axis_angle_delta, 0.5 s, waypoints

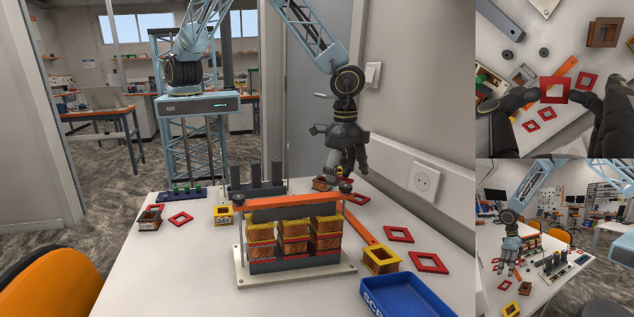R 588 479 105, 1 1 -100, -64 77 1, 46, tips 0 -36 159, 30 105 172, 0 34 161, -30 105 172. Camera 1231 133 430, -94 7 -34, 9 99 -6

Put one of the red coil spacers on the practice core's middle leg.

position: -4.7 -8.5 3.9; rotation: -0.01 0.02 -1.00 53.7; gripper: 3.1; thumb: 0.0 0.4 -0.2; index: 0.0 0.3 -0.3; middle: 0.0 -0.7 -0.2; ring: 0.0 0.3 -0.3
